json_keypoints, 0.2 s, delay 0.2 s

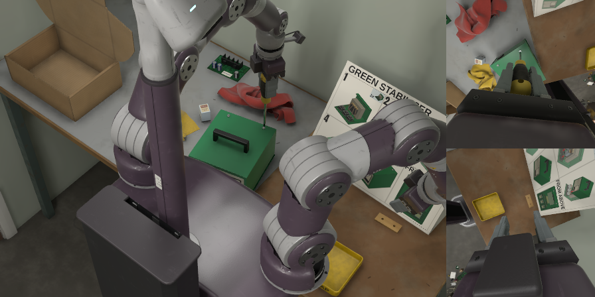R 428 -250 1099, 27 42 -87, 96 -19 21, 54. L 519 208 1096, 1 0 -100, -51 -86 -1, 33. Base. Camera -528 -502 2313, 50 41 -76, 63 -77 0
{"right": {"points": [396.2, -301.0, 1203.4, 392.8, -243.6, 1091.7, 464.0, -257.4, 1107.1]}, "left": {"points": [517.1, 207.5, 1215.9, 505.1, 184.8, 1095.7, 532.1, 230.7, 1096.1]}, "base": [0.0, 0.0, 0.000]}

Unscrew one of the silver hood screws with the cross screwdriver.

{"right": {"points": [395.9, -301.1, 1203.3, 392.5, -243.7, 1091.7, 463.7, -257.5, 1107.0]}, "left": {"points": [514.2, 206.9, 1215.9, 505.9, 205.9, 1095.8, 525.8, 207.7, 1096.0]}, "base": [0.0, -0.1, 0.000]}
